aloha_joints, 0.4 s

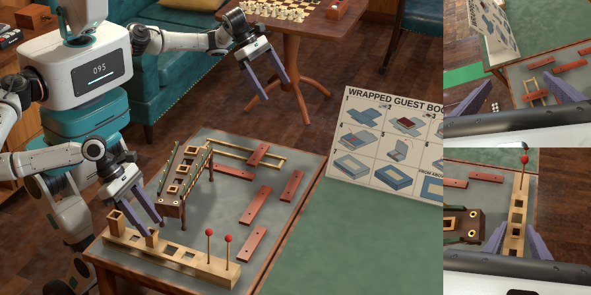R joints 73 56 -73 110 -120 69 41, 576 -225 110, 56 15 -81, 25 -97 0, 49. L joints 55 62 -22 113 -118 99 34, 534 391 251, 61 5 -79, 9 -100 0, 128. Torso joints 294. Base. Camera 1513 -1022 1196, -54 63 -57, 76 64 -1
[0.959, 1.089, -0.384, 1.966, -2.061, 1.728, 0.592, 1.00, 1.282, 0.975, -1.268, 1.922, -2.093, 1.198, 0.716, 0.38, 0.294, 0.000, 0.000, 0.000]

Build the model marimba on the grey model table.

[0.959, 1.089, -0.384, 1.966, -2.061, 1.728, 0.592, 1.00, 1.251, 0.973, -1.279, 1.918, -2.127, 1.171, 0.729, 0.17, 0.294, 0.000, 0.000, 0.000]
